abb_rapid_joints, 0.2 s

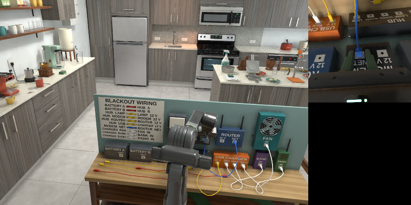R joints 14 16 77 9 58 -17, 568 -168 212, 51 0 -86, 0 100 0, 27. Torso joints 313. Base. Camera -682 6 983, 91 10 -40, 12 -99 2
MoveAbsJ [14.4,15.5,77.0,8.7,58.1,-17.1], vmax, fine, tool0;
g_MoveTo 26.9;
Set_torso [313.4];
Set_base [0.0,0.0,0.0];

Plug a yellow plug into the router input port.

MoveAbsJ [14.8,13.7,76.6,8.6,60.4,-16.8], vmax, fine, tool0;
g_MoveTo 34.9;
Set_base [0.2,-0.1,0.0];
